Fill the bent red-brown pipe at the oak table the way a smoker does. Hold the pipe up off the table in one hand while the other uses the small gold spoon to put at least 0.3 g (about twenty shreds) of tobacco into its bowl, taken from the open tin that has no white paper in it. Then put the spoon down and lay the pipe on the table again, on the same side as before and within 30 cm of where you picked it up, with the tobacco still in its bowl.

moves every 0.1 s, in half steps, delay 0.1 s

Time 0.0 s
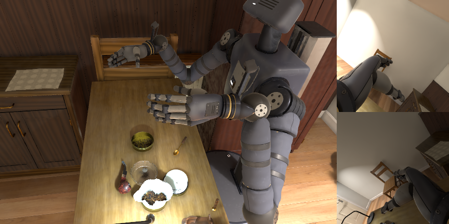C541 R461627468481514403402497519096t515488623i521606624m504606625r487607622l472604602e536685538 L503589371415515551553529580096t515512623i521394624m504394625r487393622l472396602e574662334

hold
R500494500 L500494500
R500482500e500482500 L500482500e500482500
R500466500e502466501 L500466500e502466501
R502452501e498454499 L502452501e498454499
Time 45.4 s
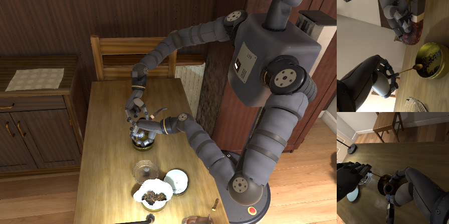C541 R480682442554555436417548471035t515521624i523570625m506571625r490543556l478542551e516637549 L475681411442572462577534447000t518465606i519444608m506463569r490460559l479460553e562649345

L516504521
L516500521
L516498521
L516498523
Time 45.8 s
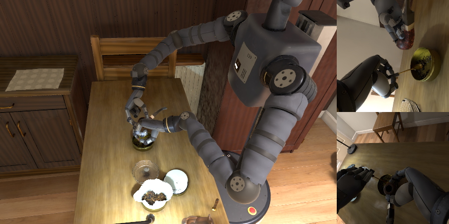C541 R480682442554555436417548471035t515521624i523570625m506571625r490543556l478542551e516637549 L478682415442572462577534447000t518465606i519444608m506463569r490460559l479460553e562651347

L516500523
L516500521e493508510
L516500521e492506512
L516498523
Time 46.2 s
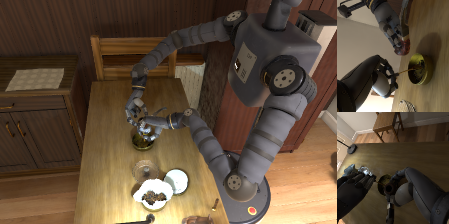C541 R480682442554555436417548471035t515521624i523570625m506571625r490543556l478542551e516638549 L482682419442572462577534447000t518465606i519444608m506463569r490460559l479460553e561654350

L516500523
L515500520503502499500
L508504511507504495500
L498508499514506489500
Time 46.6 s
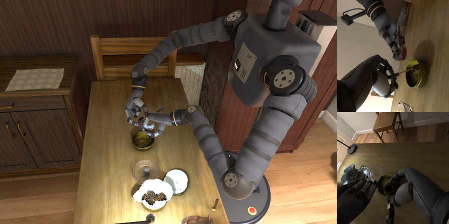C541 R480682442554555436417548471035t515521624i523570625m506571625r490543556l478542551e516637549 L485682424442573463577534446000t518465606i519444608m506463569r490460559l479460553e560656353

L487510489521508484500
L481512484527510480500
L480514481529512481500
L480516481529512481500
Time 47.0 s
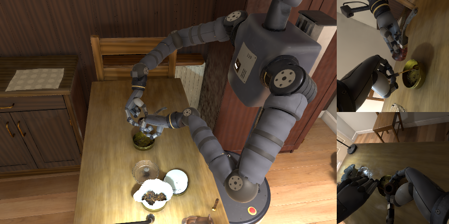C541 R480682442554555436417548471035t515521624i523570625m506571625r490543556l478542551e516637549 L483685423449583477578533447000t518465606i519444608m506463569r490460559l479460553e562652348

L481516484528512478500
L482518487528512478500
L482516487530510479500
L480510486527510480500
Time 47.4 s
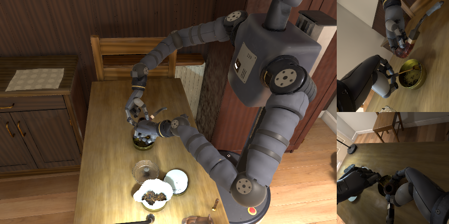C541 R480682442554555436417548471035t515521624i523570625m506571625r490543556l478542551e516637549 L480689421462592500578532447000t518465606i519444608m506463569r490460559l479460553e563645341

L481496484524510483500
L480482481520506487500e481446480
L483468476511502492500e485448480
L484456472503500495500
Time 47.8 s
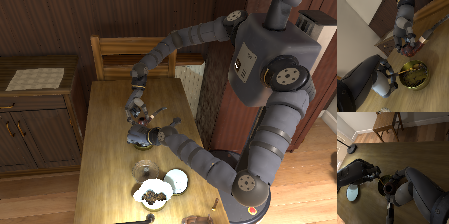C541 R480682442554555436417548471035t515521624i523570625m506571625r490543556l478542551e516637549 L476689418474595519579532448000t518465606i519444608m506463569r490460559l479460553e560636337

L486452469500496496500
R502498496 L485450466498494495500
R503498490 L484452464496492494500
R503498479 L485452466495492496500
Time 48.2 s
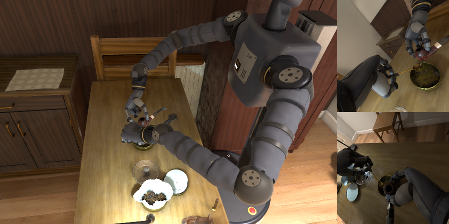C541 R480682442554555436417548471035t515521624i523570625m506571625r490543556l478542551e516638549 L472679411477595519581530450000t518465606i519444608m506463569r490460559l479460553e559627333

R506500470 L491456473496492500500
R507500463 L499462484495492506500
R508500461 L511470501493494514500
R506500465 L516478512491494518500
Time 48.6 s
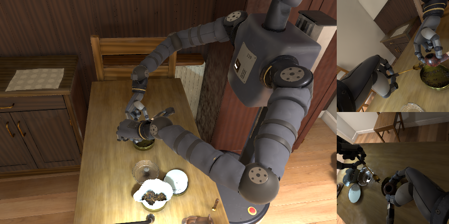C541 R481682436554555436417548471035t515521624i523570625m506571625r490543556l478542551e514639545 L470670406476596515584528454000t518465606i519444608m506463569r490460559l479460553e560622331

R504498473t502535488 L514486513492496516500
R502498483 L508490511495498511500
L504496506497498505500
hold
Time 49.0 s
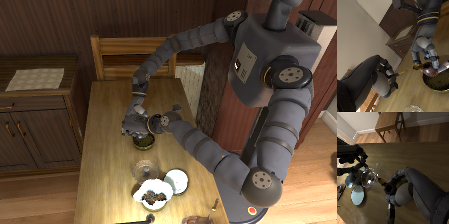C541 R482682430554555436417548471035t514521624i523570625m506571625r490543556l478542551e513639540 L473666408465593509582535455000t518465606i519444608m506463569r490460559l479460553e562625331

hold
hold
hold
hold
